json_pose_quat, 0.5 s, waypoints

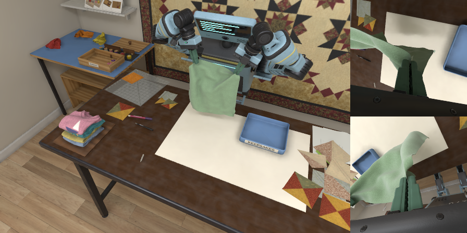R 485 -56 336, 0 34 -94, -31 -89 -32, 2. L 488 153 333, -3 -34 -94, 0 94 -34, 2. Base. Camera 1435 329 900, -65 -35 -68, -46 89 -1
{"right": {"position": [0.485, -0.056, 0.336], "rotation": [0.168, -0.973, 0.157, 0.027], "gripper": 0.002}, "left": {"position": [0.488, 0.153, 0.333], "rotation": [0.012, -0.004, -0.985, 0.173], "gripper": 0.002}, "base": [0.000, 0.000, 0.000]}

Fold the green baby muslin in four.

{"right": {"gripper": 0.005}, "left": {"gripper": 0.000}}
